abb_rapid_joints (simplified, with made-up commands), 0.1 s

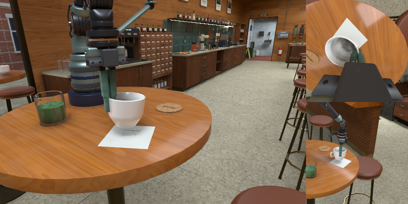R joints 29 21 118 42 -5, 323 -179 85, -1 0 -100, -41 -91 0, 3. Camera 673 -477 235, -57 76 -31, 81 59 -3
MoveAbsJ [29.0,20.7,117.7,42.1,-4.9], v10, fine, tool0;
g_MoveTo 3.3;

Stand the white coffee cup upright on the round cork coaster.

MoveAbsJ [28.3,20.3,118.2,42.0,-4.9], v30, fine, tool0;
g_MoveTo 0.0;
